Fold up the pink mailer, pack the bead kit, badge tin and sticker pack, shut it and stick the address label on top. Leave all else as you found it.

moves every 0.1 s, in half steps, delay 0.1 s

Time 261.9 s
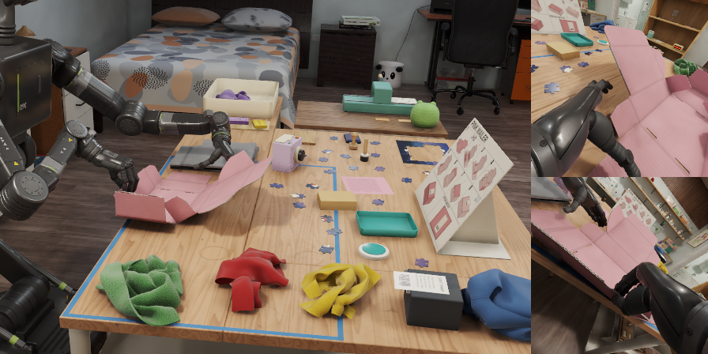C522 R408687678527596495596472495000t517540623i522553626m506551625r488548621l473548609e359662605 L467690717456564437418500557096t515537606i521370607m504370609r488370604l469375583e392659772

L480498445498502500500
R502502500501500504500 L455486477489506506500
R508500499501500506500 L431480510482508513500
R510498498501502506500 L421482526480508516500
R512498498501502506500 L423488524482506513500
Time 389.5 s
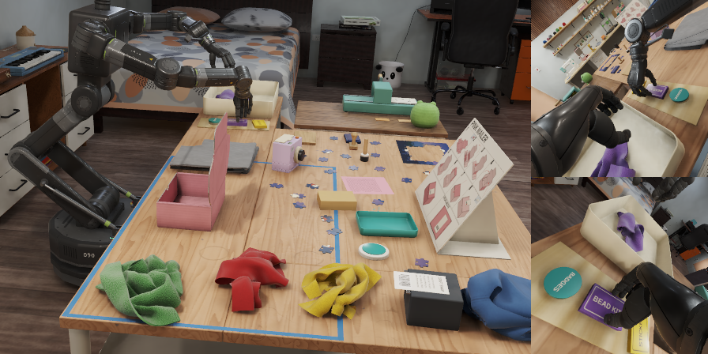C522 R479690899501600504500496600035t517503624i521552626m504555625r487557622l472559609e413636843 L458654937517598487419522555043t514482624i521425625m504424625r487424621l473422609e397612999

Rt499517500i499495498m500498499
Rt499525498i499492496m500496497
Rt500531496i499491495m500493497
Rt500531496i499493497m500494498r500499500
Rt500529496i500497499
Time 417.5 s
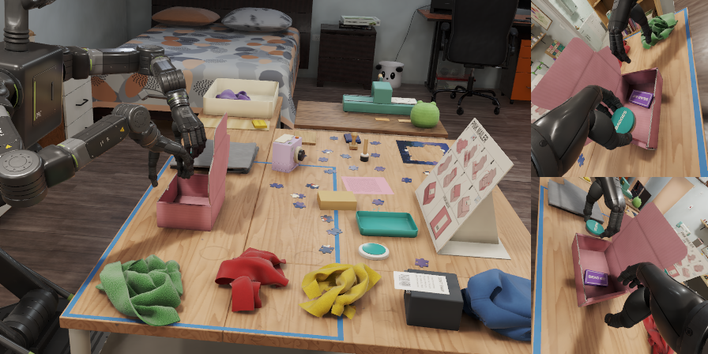C522 R442660639506600505573493568069t515504624i521589626m504589625r487589621l472591609e377632561 L448663690503600494448507585049t514488624i520424625m505424625r487431621l472429609e406612788

R474486440500538500500 L527562467
R474486440500538500500 L522568480500502498500
R480490454500528502500 L515570491
L510566497t502477496i500513498m500508498e503528486
R498498496498504500500 L506560499
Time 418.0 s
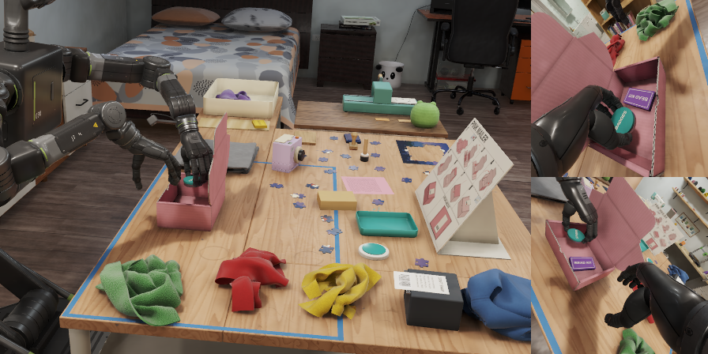C522 R437657624506600504590493543069t515504624i521589626m504589625r487589621l472591609e364627552 L455680683503600494451507587049t514488624i520424625m505424625r487431621l472429609e411621779

L504552502
R498498502 L500546502
R498496502500498500500 L498542500
L498530500
L498514502
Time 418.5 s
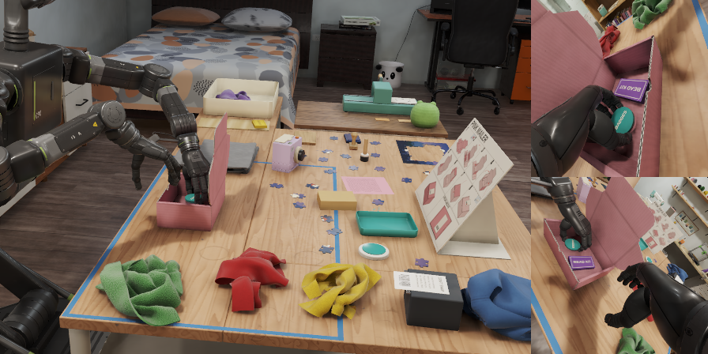C522 R437657624506600503590493542069t515504624i521589626m504589625r487589621l472591609e364626552 L455693683504600494451507587049t515488624i521424625m504424625r487431621l472429609e411627776

L500500502
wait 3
R498498502
hold
R498498504 L498496500
hold
R498498502
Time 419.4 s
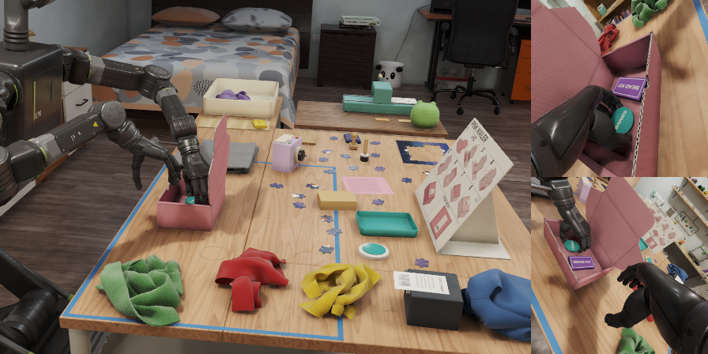C522 R437657625506600503590493543069t515504624i521589626m504589625r487589621l472591609e364627552 L456694683504600494451507587049t515488624i521424625m504424625r487431621l472429609e411629776

hold
Lt501483498i499511498m500506499
Lt500494500i500504500m500502500
Lt500501500i500499500m500499500r500499500l500499500
Lt500501500i500499500m500499500r500498500l500498500
Lt500501500i500498500m500498500r500497500l500497500
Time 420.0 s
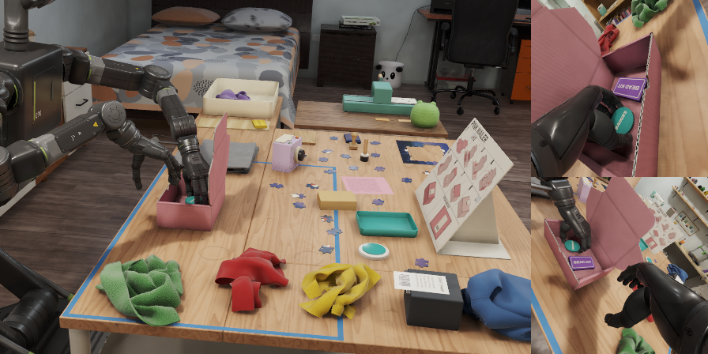C522 R437657625506600503590493543069t515504624i521589626m504589625r487589621l472591609e364627552 L456694683504600494451507587053t515490624i521422626m504423626r487430621l472428609e411629776

Lt500502500i500498500m500498500r500497500l500497500
Lt500505500i500493500m500493500r500493500l500493500
Lt500508500i500489500m500489500r500483500l500483500
Lt500505500l501485500
Lt500502500r500488500
Ll500497499
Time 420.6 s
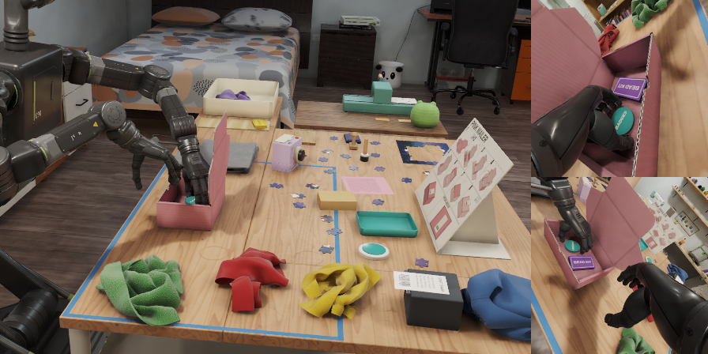C522 R437657625506600503590493543069t515504624i521589626m504589625r487589621l472591609e364627552 L456694683504600494451507587070t515497625i521412626m504412626r487415622l472411609e411629776

hold
Lt500499500
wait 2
L498462500
L496424502
L490402503e504448518
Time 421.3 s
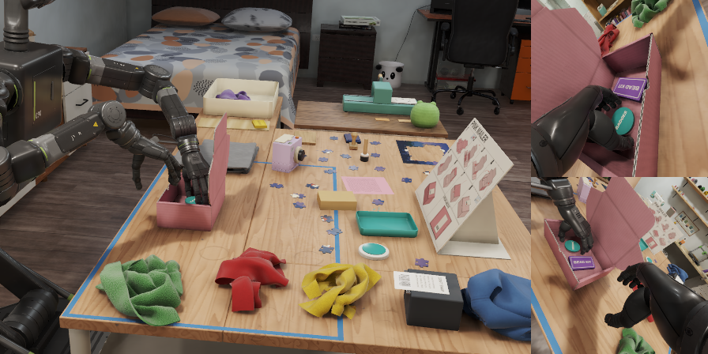C522 R437657625506600503590493543069t515504624i521589626m504589625r487589621l472591609e364627552 L455692683504600494451507587070t515496624i521410626m504411626r487410622l472409608e411628776

L484406505500498502500e502450516
L485410513500494502500e496454520
L486420519500488500500
L489440531500480500500
L492454541500474500500
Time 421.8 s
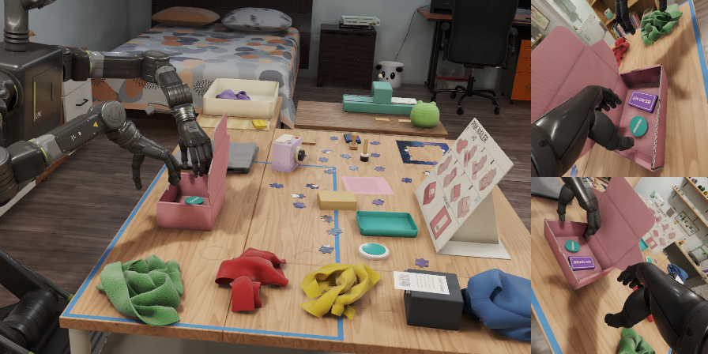C522 R437657625506600503590493543069t515504624i521589626m504589625r487589621l472591609e364627552 L453669685504600494447507585070t515496624i521410626m504411626r487410622l472409608e410616782

L495472553500468500500
L496484559500462500500
L496488561500460500500
L496488559500460500500
R498498500 L496488559500460502500
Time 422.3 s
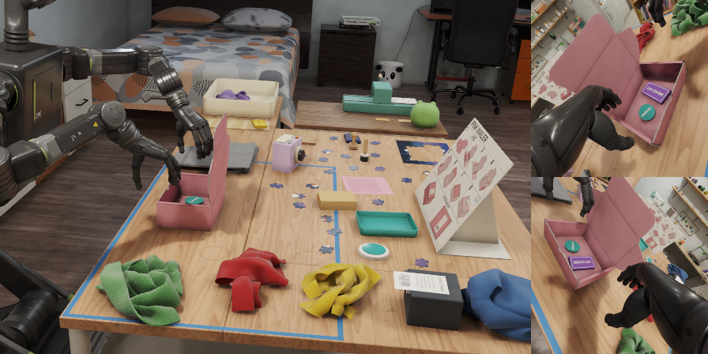C522 R437657625506600503590493543069t515504624i521589626m504589625r487589621l472591609e364627552 L452661698506600495424508565070t515496624i521410626m504411626r487410622l472409608e403613791

L496488559500462502500e474488527
L496486561500462500500
L496486561502460500500
L496488559502460500500
L497488553500464500500
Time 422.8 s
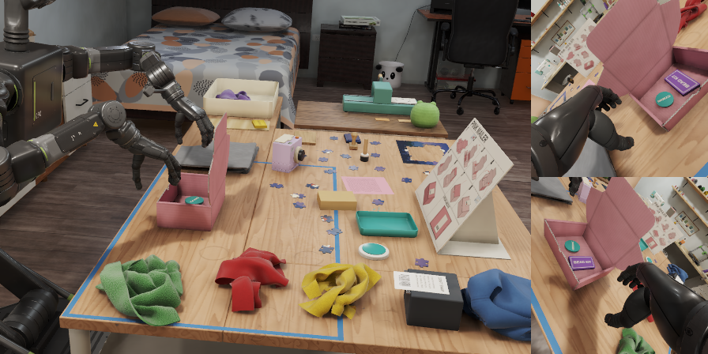C522 R437657625506600503590493543069t515504624i521589626m504589625r487589621l472591609e364627552 L451659714507600497406507534070t515496624i521410626m504411626r487410622l472409608e396611798

L497492534500478500500
hold
hold
hold
hold
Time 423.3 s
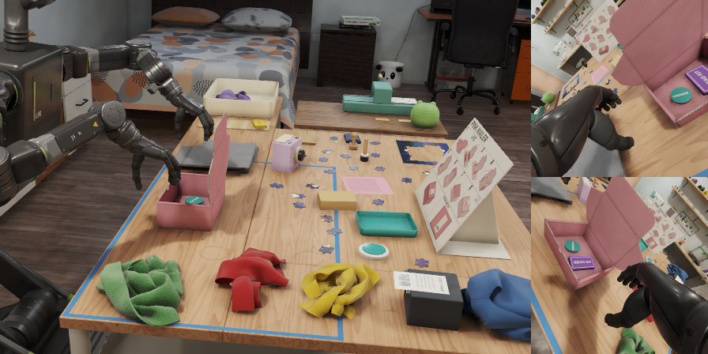C522 R437657625506600503590493543069t515504624i521589626m504589625r487589621l472591609e364627552 L450657721507600499402507518070t515496624i521410626m504411626r487410622l472409608e393611801

hold
B500503500
L498496500500498500500 B500509500
B499516501
B498523502
B498529502
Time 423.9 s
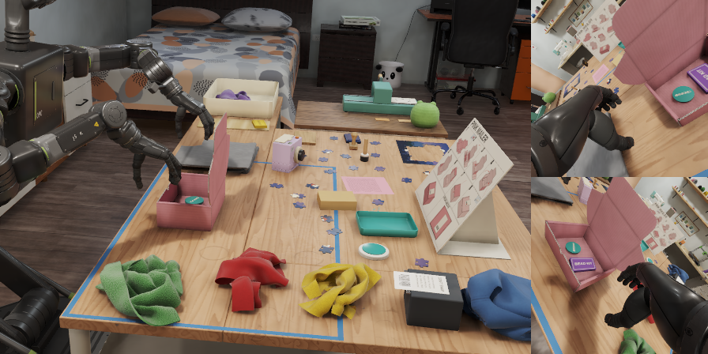C522 R437657627506600503590493543069t515504624i521589626m504589625r487589621l472591609e365627555 L451657724507600499402507517070t515496624i521410626m504411626r487410622l472409608e394611804

B498535502
B498541502
L500500502 B498546502
B498551502
B497556503
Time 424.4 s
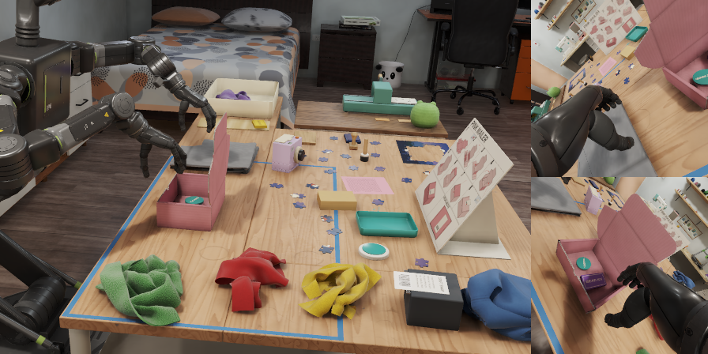C522 R438657648506600503590493543069t515504624i521589626m504589625r487589621l472591609e366627575 L451657745507600499402507516070t515496624i521410626m504411626r487410622l472409608e393611824

B496560504
B496562504
B496566504
B496569503
B496571504
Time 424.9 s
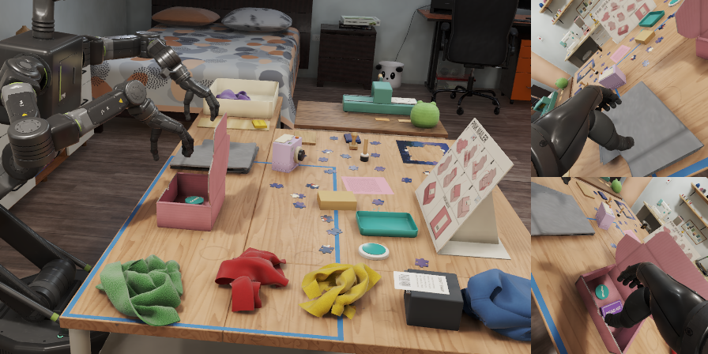C522 R439657682506600503589493544069t515504624i521589626m504589625r487589621l472591609e368627608 L451657779507600499401507515070t515496624i521410626m504411626r487410622l472409608e392611857

B496572504
B496572504
B496572504
B496572504
B496570504
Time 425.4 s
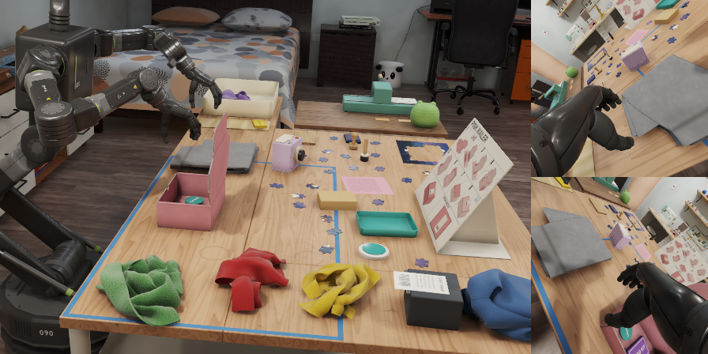C522 R440657722506600503589493546069t515504624i521589626m504589625r487589621l472591609e370627647 L451657819507600499401507513070t515496624i521410626m504411626r487410622l472409608e391611896

B497568503
B497565503
B497562503
B496558504
B497555503
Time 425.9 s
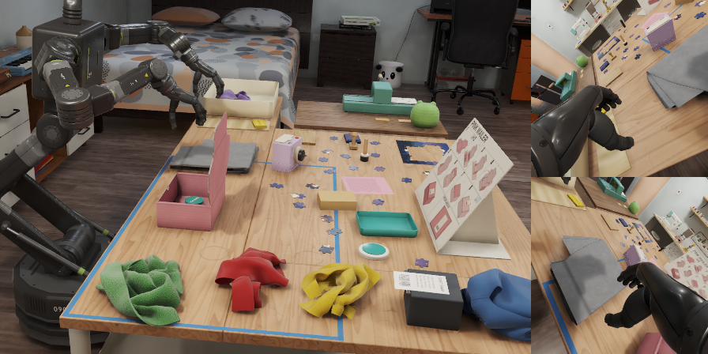C522 R441657759506600503588493547069t515504624i521589626m504589625r487589621l472591609e372627683 L450657856507600499401507512070t515496624i521410626m504411626r487410622l472409608e389611932

B497550503
B498545502
B498539502
B498533502
B498527502
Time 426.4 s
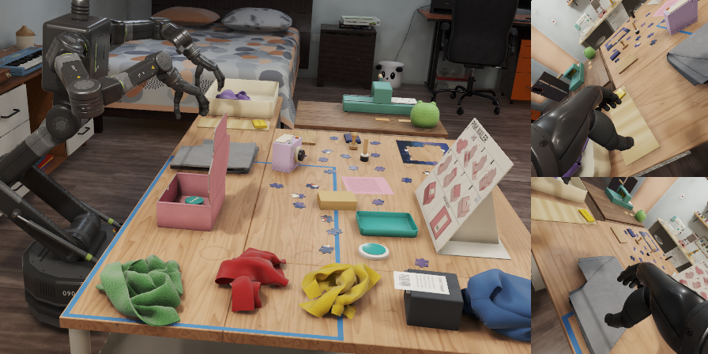C522 R441657786506600503588493548069t515504624i521589626m504589625r487589621l472591609e373627709 L449657883507600499401507511070t515496624i521410626m504411626r487410622l472409608e388611958

B499520501
B499513500
B500507500
hold
hold
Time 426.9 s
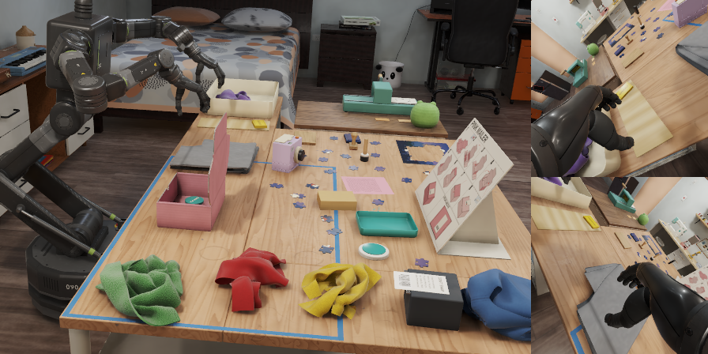C522 R441657796506600503587493548069t515504624i521589626m504589625r487589621l472591609e373627719 L448657893507600499401507511070t515496624i521410626m504411626r487410622l472409608e387611968

hold
hold
hold
L538506501500494502500t500503500i500497500m500496500r500496500l500497499
L580512497500488502500
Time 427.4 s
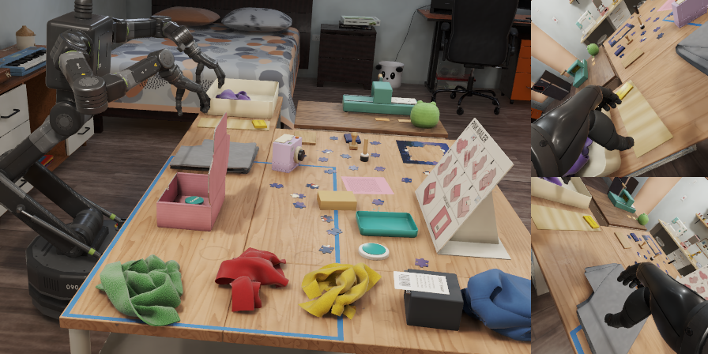C522 R441657796506600503587493548069t515504624i521589626m504589625r487589621l472591609e373627719 L448657893507600499401507511070t515496624i521410626m504411626r487410622l472409608e387611968

L600516495500486504500i500497500
L600516497500486504500
L598516497500486502500e550502448
L596514497500486502500e548500446
L594514497500486502500e548504442
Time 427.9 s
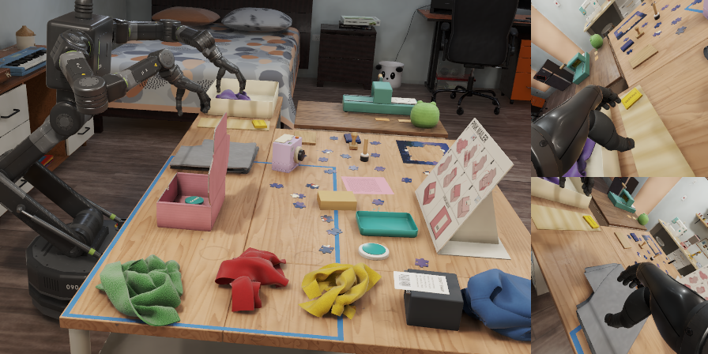C522 R441657796506600503587493548069t515504624i521589626m504589625r487589621l472591609e373627719 L472662893503600500400503499077t515499625i521407626m504407626r487406622l472406607e399613957

L592520499500486502500e546510438
L586524499500488500500
L576530498500488500500
L556542498500492500500
L540552499500494500500
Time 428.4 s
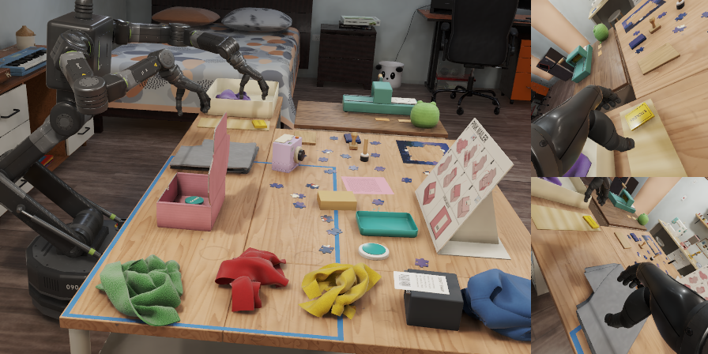C522 R441657796506600503587493548069t515504624i521589626m504589625r487589621l472591609e373627719 L495668892500600500401500488077t515499625i521407626m504407626r487406622l472406607e411616942

L520566501
L506572502
L500548504
L498516502
Le502494498
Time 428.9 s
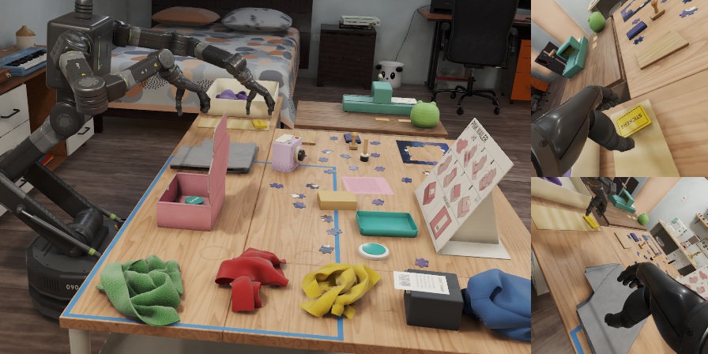C522 R441657796506600503587493548069t515504624i521589626m504589625r487589621l472591609e373627719 L501684892499600500401499485077t515499625i521407626m504407626r487406622l472406607e413623935

hold
hold
L500512500t500498500i500502500m500502500r500503500l500502501
L500524500t501496500i500501500m500501499r500504500l500503501
L500532500t501482500i500508500m500505499
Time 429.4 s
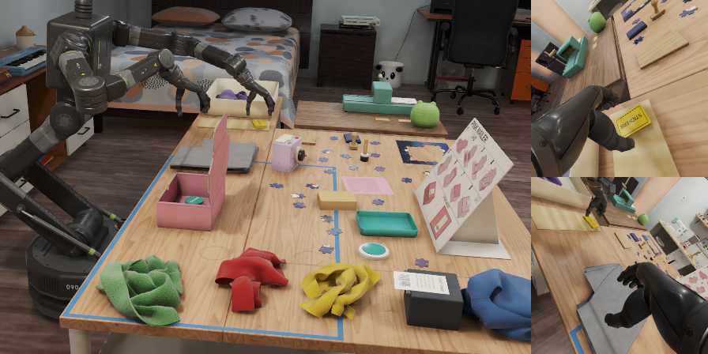C522 R441657796506600503587493548069t515504624i521589626m504589625r487589621l472591609e373627719 L501684892500600500401500485076t515499625i521407626m504407626r487407622l472406607e413623935

L500532500t500498500i500503500m500503500
L498530502t500487499i500507500m500505500
L498528502t500508500i500498500m500500501
L498518502t500506500m500499500
hold
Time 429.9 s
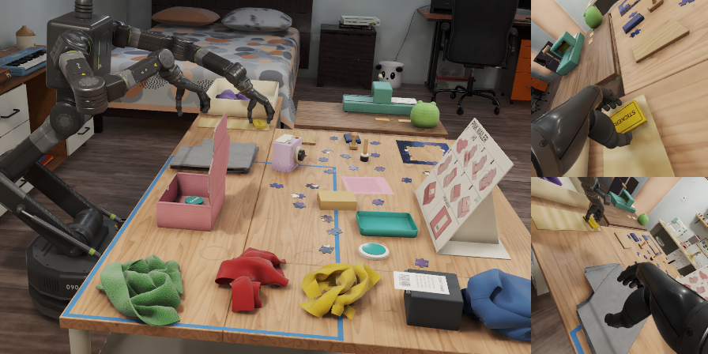C522 R441657796506600503587493548069t515504624i521589626m504589625r487589621l472591609e373627719 L501693892500600500401500485058t515487624i521414626m504413625r487410622l472409608e413628933

hold
hold
Lt500499500i500501500m500503500r500503500l500505501
Lt500496500i500504500m500505500r500505500l500507501
Lm500505500l500507501
Li500504500m500505500r500505500l500505500
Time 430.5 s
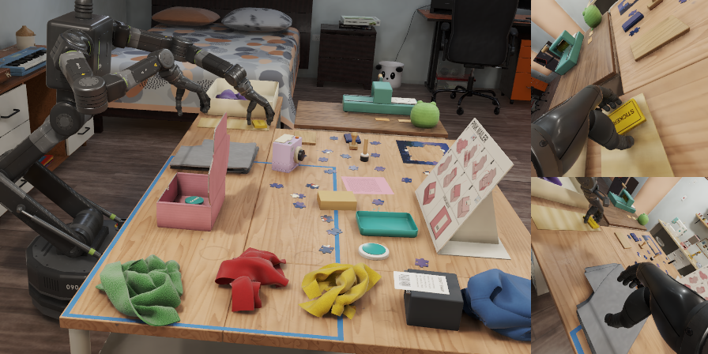C522 R441657796506600503587493548069t515504624i521589626m504589625r487589621l472591609e373627719 L501694892500600500401500485066t515494625i521412626m504413625r487413622l472413609e413628933

Lt500497500i500504500m500505500r500505500l500504500
Lt500497500i500504500m500505500r500505500l500504500
Lt500497500i500504500m500505500r500505500l500504500
Lt500496500i500505500m500505500r500505500l500504500
Lt500496500i500505500m500505500r500505500l500504500
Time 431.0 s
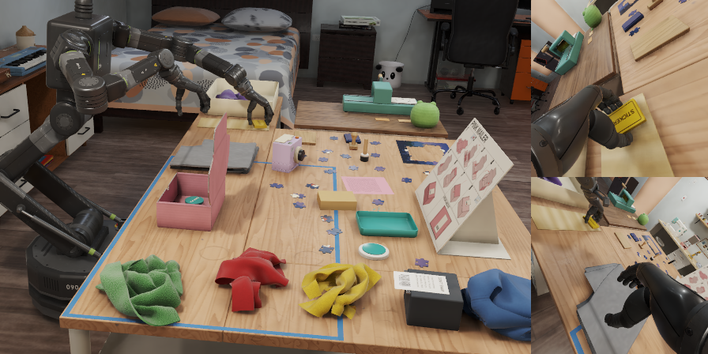C522 R441657796506600503587493548069t515504624i521589626m504589625r487589621l472591609e373627719 L501694892500600500401500485055t515489625i521418626m504421625r487420622l472421609e413628933

Lt500496500i500505500m500505500r500505500l500504500
Lt500501500i500506500m500499500r500505500l500504500
Li500502500m500499500r500502500l500504500
Lt500491499i500503499m500502499l500502500
Lt501480498i500506499m500506499r500502500
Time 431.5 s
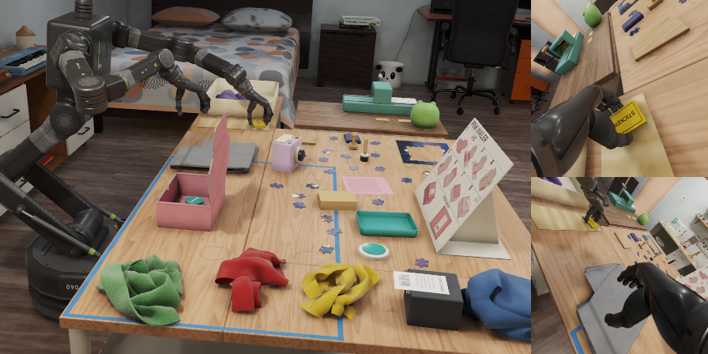C522 R441657796506600503587493548069t515504624i521589626m504589625r487589621l472591609e373627719 L501694892500600500401500485051t515490625i521425626m504423626r487426622l472427609e413628933

Lt501474496i500510498m500507499r500503499
Lt501477496m500506499
Lt500477495i499514497m500508498l500502500
hold
hold
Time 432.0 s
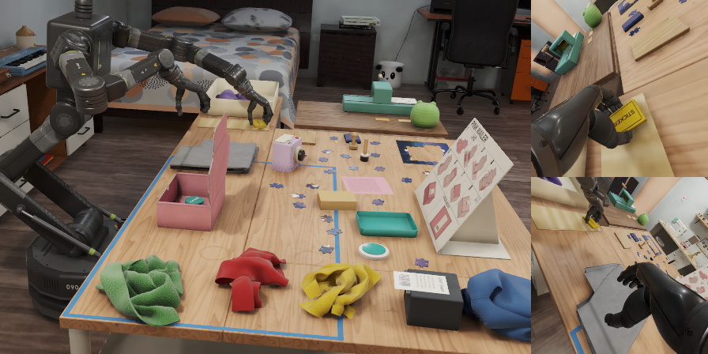C522 R441657796506600503587493548069t515504624i521589626m504589625r487589621l472591609e373627719 L501694892500600500401500485046t516486624i521424625m504425625r487426622l472429609e413628933

L496464500500502500500t500477496i500513498
L490430502500504498500e499464524
L478416507500508498500
L460428509500514500500
L446432512500520500500
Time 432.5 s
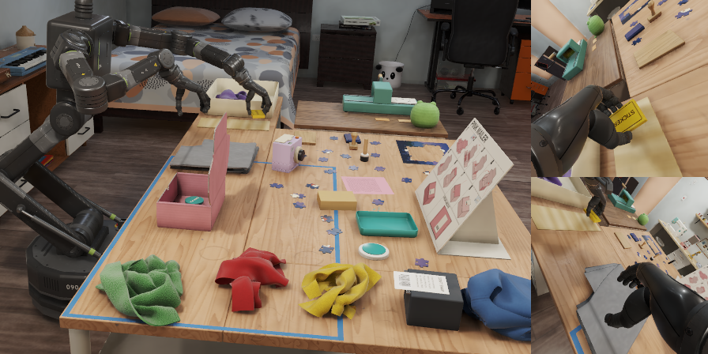C522 R441657796506600503587493548069t515504624i521589626m504589625r487589621l472591609e373627719 L498682892501600500401501489046t516486624i521424625m504425625r487426621l472430609e412622937

L436436514500526498500
L424444514500530498500
L414448515500534498500e446472574
L412452511500536500500
L416456507498536500500
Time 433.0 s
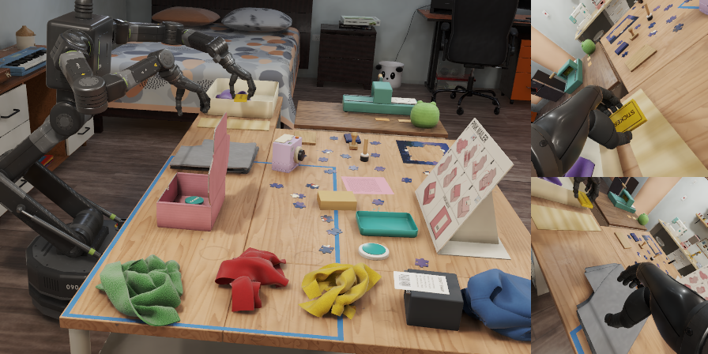C522 R441657796506600503587493548069t515504624i521589626m504589625r487589621l472591609e373627719 L480667896503600500401503515046t516486624i521424625m504425625r487426621l472430609e401616955

L420464499498536500500
L426472490500536500500t499477496
L429480482500538500500
L433484478500538500500
L433486476500536502500
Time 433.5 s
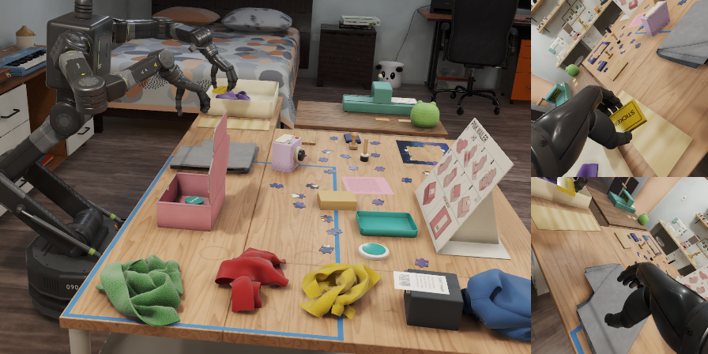C522 R441657796506600503587493548069t515504624i521589626m504589625r487589621l472591609e373627719 L460659893504600499411504546046t515486624i521425625m504425625r487426621l472430609e389612967

L435484476500536502500e479488517
L435484474498536502500e480488515
L439486476498534500500
L459492485500522500500
hold
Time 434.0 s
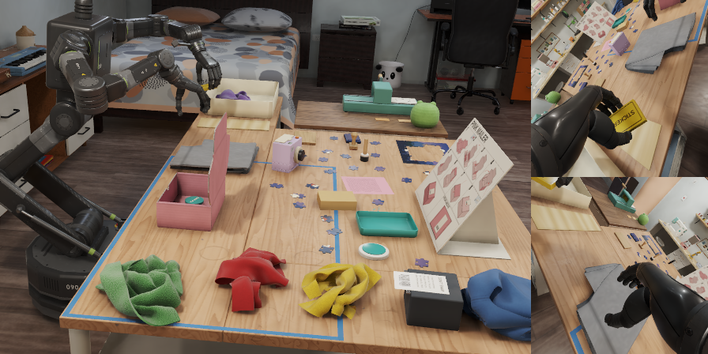C522 R441657796506600503587493548069t515504624i521589626m504589625r487589621l472591609e373627719 L444656887503600497430504571046t515486624i521425625m504425625r487426621l472430609e383610971

hold
hold
hold
hold
B500497500
B501491499
